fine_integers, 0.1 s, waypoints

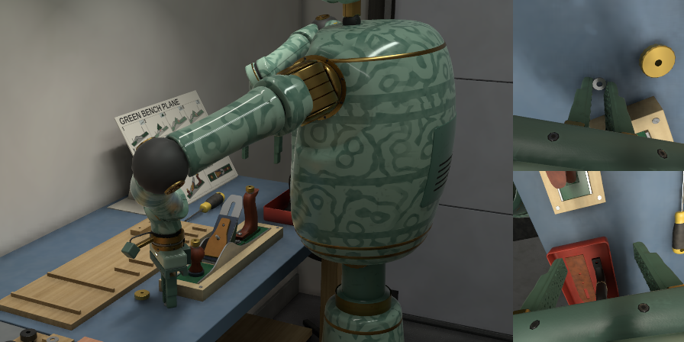R 374 -177 1073, 1 1 -100, 100 1 1, 80. L 347 304 892, 0 -1 -100, 77 -64 1, 16. Base. Camera -453 1501 1616, 43 -85 -30, -89 -45 0
37408,-17698,107276,22146,22262,205,7987,34721,30435,89220,28400,13275,-18,1556,0,0,0

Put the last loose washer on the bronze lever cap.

37366,-17663,107273,21968,22397,175,7987,34695,30470,89211,28340,13333,87,1554,2,0,2
